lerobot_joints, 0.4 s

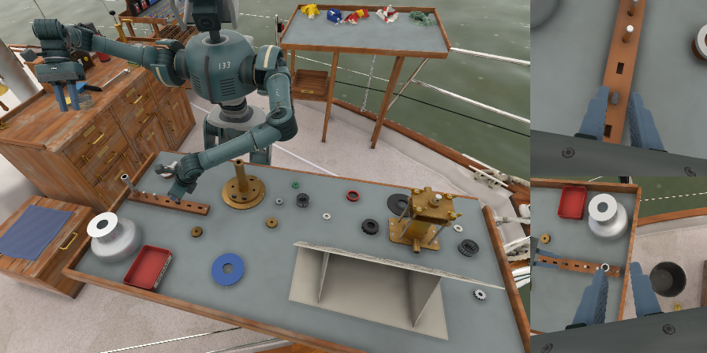R joints 144 64 -112 102 -72 79 18, 480 -298 1282, 52 19 -83, 34 -94 0, 25. L joints 90 22 -103 81 -66 49 -41, 510 -32 967, 0 -56 -83, -100 0 1, 23. Torso joints 440. Base. Camera 998 475 1724, -63 -21 -75, -26 96 -5
{"right_j1.pos": 144.0, "right_j2.pos": 63.5, "right_j3.pos": -112.1, "right_j4.pos": 101.9, "right_j5.pos": -72.3, "right_j6.pos": 79.4, "right_j7.pos": 18.0, "right_grip.pos": 23, "left_j1.pos": 89.6, "left_j2.pos": 21.5, "left_j3.pos": -103.3, "left_j4.pos": 81.2, "left_j5.pos": -66.2, "left_j6.pos": 49.0, "left_j7.pos": -40.7, "left_grip.pos": 21, "t1.pos": 440.5, "forward.pos": 0.0, "left.pos": 0.0, "turn_left.pos": 0.0}

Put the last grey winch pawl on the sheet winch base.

{"right_j1.pos": 143.9, "right_j2.pos": 63.6, "right_j3.pos": -112.1, "right_j4.pos": 102.0, "right_j5.pos": -72.3, "right_j6.pos": 79.4, "right_j7.pos": 18.0, "right_grip.pos": 23, "left_j1.pos": 87.0, "left_j2.pos": 19.8, "left_j3.pos": -103.9, "left_j4.pos": 79.1, "left_j5.pos": -67.2, "left_j6.pos": 47.2, "left_j7.pos": -41.6, "left_grip.pos": 21, "t1.pos": 440.5, "forward.pos": 0.0, "left.pos": 0.0, "turn_left.pos": 0.0}
